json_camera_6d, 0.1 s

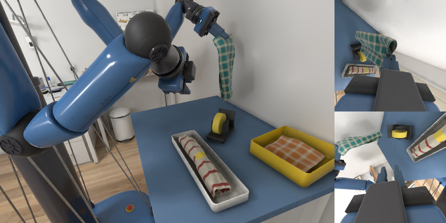R 51 -73 474, 36 20 91, -13 98 -16, 23. L 218 -283 647, 67 72 -19, 33 -53 -78, 3. Base. Camera 397, -10 -90 -42
{"right": {"position": [0.051, -0.073, 0.474], "rotation": [0.923, 0.065, -0.380, -0.134, 0.978, -0.158], "gripper": 0.023}, "left": {"position": [0.218, -0.283, 0.647], "rotation": [0.663, -0.459, 0.591, 0.334, -0.525, -0.783], "gripper": 0.003}, "base": [0.000, 0.000, 0.000]}

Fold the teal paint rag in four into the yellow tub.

{"right": {"position": [0.053, -0.067, 0.466], "rotation": [0.923, 0.071, -0.378, -0.136, 0.980, -0.148], "gripper": 0.023}, "left": {"position": [0.221, -0.279, 0.636], "rotation": [0.663, -0.466, 0.586, 0.337, -0.514, -0.789], "gripper": 0.000}, "base": [0.010, -0.020, -0.092]}
